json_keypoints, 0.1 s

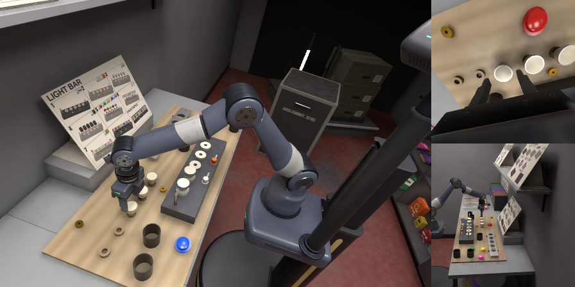R 566 243 92, 0 0 -100, 0 -100 0, 59. Base. Camera 266 674 795, 11 -77 -63, -95 -28 17
{"arm": {"points": [565.9, 243.5, 212.2, 565.8, 282.2, 92.0, 565.8, 203.6, 92.4]}, "base": [0.0, 0.0, 0.000]}

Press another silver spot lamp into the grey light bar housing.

{"arm": {"points": [565.8, 242.3, 212.2, 565.8, 281.2, 92.1, 565.8, 202.6, 92.3]}, "base": [0.0, 0.1, 0.000]}
